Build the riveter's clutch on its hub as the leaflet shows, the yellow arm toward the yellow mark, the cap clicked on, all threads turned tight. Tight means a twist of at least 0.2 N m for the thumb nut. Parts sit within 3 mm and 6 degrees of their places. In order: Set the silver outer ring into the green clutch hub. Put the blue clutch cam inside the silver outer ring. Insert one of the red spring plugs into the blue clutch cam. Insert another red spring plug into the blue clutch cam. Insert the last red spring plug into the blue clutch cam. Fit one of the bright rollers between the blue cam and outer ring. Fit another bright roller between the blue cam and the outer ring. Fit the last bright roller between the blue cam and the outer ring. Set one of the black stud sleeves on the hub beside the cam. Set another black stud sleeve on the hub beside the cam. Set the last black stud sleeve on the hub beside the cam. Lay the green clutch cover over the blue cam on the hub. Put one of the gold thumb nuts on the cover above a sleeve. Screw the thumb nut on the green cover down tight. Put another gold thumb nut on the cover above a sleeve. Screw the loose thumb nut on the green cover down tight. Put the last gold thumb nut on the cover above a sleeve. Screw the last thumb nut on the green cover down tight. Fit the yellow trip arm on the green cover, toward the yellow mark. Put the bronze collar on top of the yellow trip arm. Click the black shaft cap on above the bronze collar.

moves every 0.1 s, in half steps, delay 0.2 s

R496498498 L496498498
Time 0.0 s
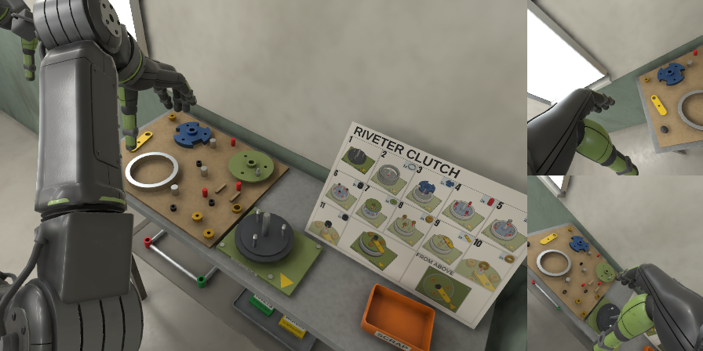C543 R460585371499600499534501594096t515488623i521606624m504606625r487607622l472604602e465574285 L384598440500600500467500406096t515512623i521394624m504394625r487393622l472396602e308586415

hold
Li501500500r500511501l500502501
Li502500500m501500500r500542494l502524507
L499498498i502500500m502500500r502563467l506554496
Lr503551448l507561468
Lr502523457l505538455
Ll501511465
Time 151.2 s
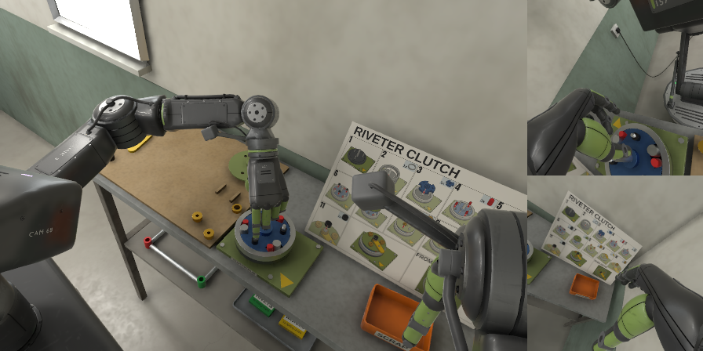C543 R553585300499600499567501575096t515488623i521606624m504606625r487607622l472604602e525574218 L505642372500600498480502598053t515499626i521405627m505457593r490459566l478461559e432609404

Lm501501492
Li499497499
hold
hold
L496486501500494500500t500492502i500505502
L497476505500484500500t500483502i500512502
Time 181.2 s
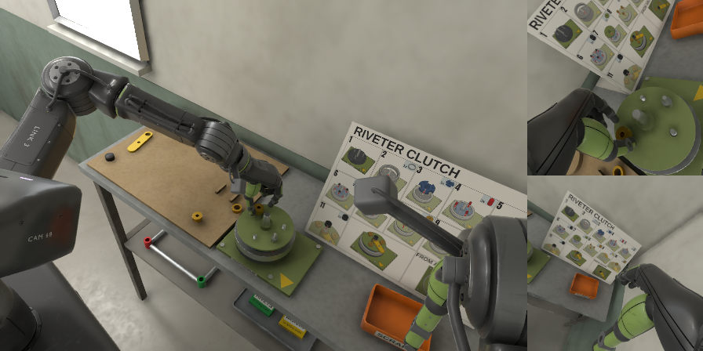C543 R552584301499600499567501575096t515488623i521606624m504606625r487607622l472604602e525574218 L502654392501600500405500468016t517476625i515432626m507456574r490460566l479461560e407591407

L554498444e565488480
L565500487i502514499e560500483
L532498544i500504499
L485498573i500501500
L443498549i500499500
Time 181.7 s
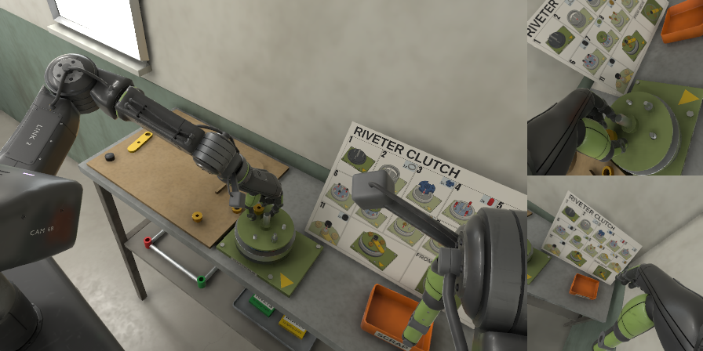C543 R554585300499600500567501575096t515488623i521606624m504606625r487607622l472604602e525574218 L512654386500600500405500468015t515475625i515432626m507456574r490460566l479461560e417590404

L427500511t491497499
L464500456t493496498e485484497
L513498426t498499499e539478484
L553498442t498500500e565488480
L567500486i503514499e560504485
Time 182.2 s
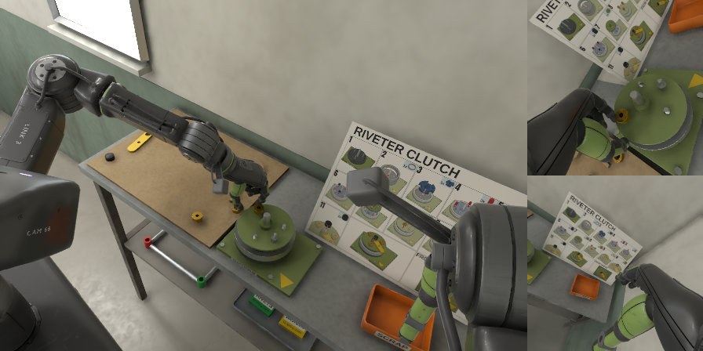C543 R552584302499600499566501575096t515488623i521606624m504606625r487607622l472604602e525574218 L502654390501600501406501466020t516475624i513423626m507456574r490460566l479461560e410589405

L532498544i501505499
L483498573i500501500
L443500551
L427500513t489499500
L463498459t490496499e485484497
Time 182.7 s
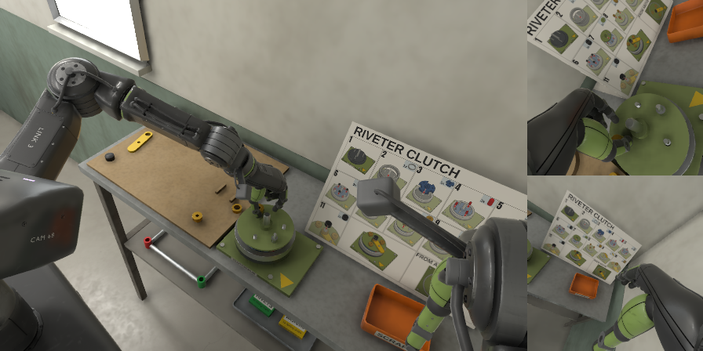C543 R553585299499600500567501575096t515488623i521606624m504606625r487607622l472604602e524574218 L509654391500600499405500468019t529478625i516433625m507456574r490460566l479461560e411592406

L513498426t498499500e539476484
L555498442e565488480
L572500471i502511498e564504485
L534496538
L489498574i500501500
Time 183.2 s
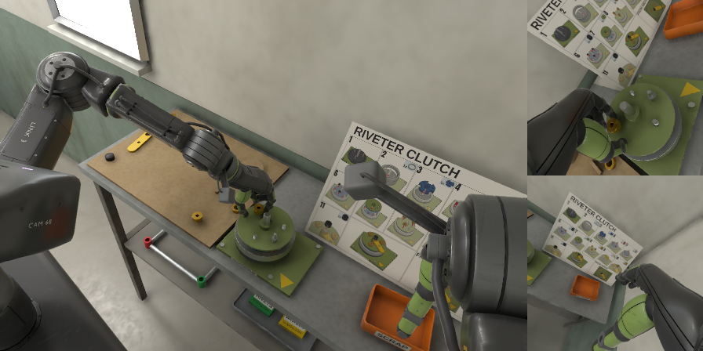C543 R553585301499600499567501575096t515488623i521606624m504606625r487607622l472604602e525574218 L509654385500600500405500467017t515475624i515430626m507456574r490460566l479461560e418589404

L476500562
hold
L493502526t480496500
Lt476496500
L488502523t474495499
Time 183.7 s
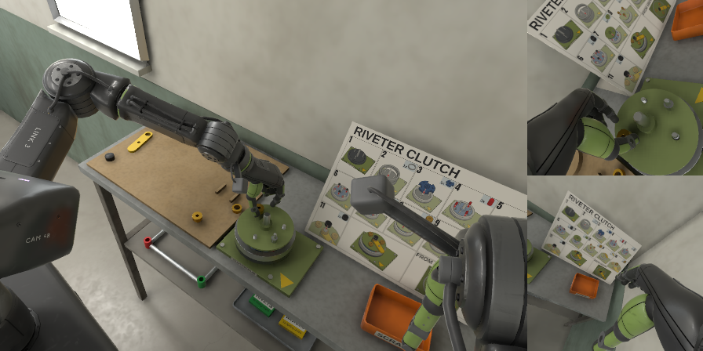C543 R553584299499600500567501575096t515488623i521606624m504606625r487607622l472604602e524574218 L510654392501600499405500468019t535478624i515432625m507456574r490460566l479461560e414592406

L458500513t471494498
L434500497t470493498
L464500456e487484497
L513500426t504501501e541478483
L553498442t509503502e565488480
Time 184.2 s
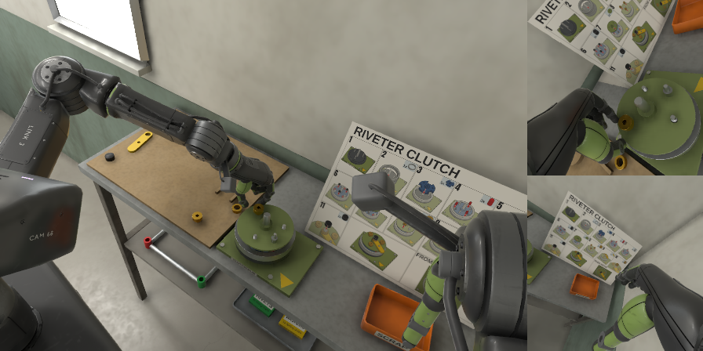C543 R552584302499600499566501575096t515488623i521606624m504606625r487607622l472604602e525574219 L501654391501600500406501467015t505472622i514428626m507456574r490460566l479461560e407590407

L570498475t509502502i502512499e563506487
L535496540i501505499e515516503
L488498572t502500500i500501500e471518516
L464500544i500499500e462506512
L462500504502496500500
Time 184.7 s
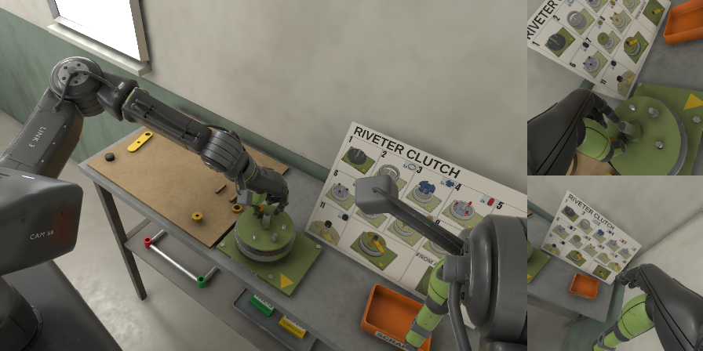C543 R554585299499600500567501575096t515488623i521606624m504606625r487607622l472604602e525574218 L512654388500600500405500468017t522476625i515433625m507456574r490460566l479461560e415591405

L479500488502488500500t485498500
L497498484500478500500t492498499
L501498487500474500500t498499500
L500498492500472500500t501500500
L498498498500472500500
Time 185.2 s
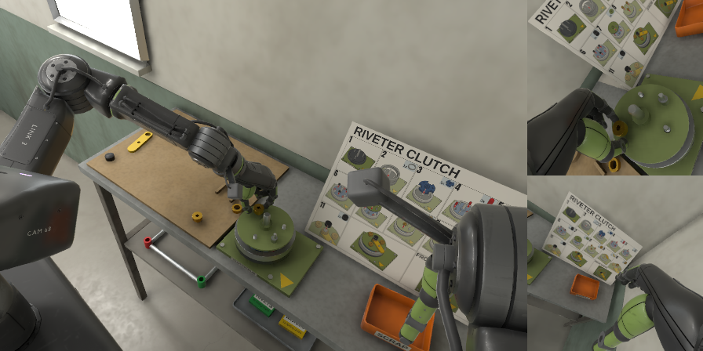C543 R553585301499600499567501575096t515488623i521606624m504606625r487607622l472604602e525574218 L507654389501600500411500455015t513474624i515432625m507456574r490460566l479461560e414588404

L496498501500472500500
L496498503500472500500
L498498500500474500500e521484485
L498498500500484500500
L498498498
